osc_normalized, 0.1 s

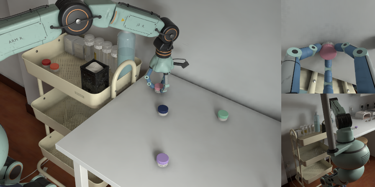R 543 -385 23, -1 0 -100, -100 9 1, 35, tips 0 -26 146, 22 12 146, -22 13 146. Base. Camera -433 -831 821, 69 37 -62, 52 -85 6

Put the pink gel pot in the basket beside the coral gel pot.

[0.000, 0.000, 0.044, 0.000, 0.000, 0.000, 0.73, 0.000, 0.000, 0.000, 0.000, 0.000, 0.000, 0.000, 0.000, 0.000, 0.000, 0.000, 0.000]
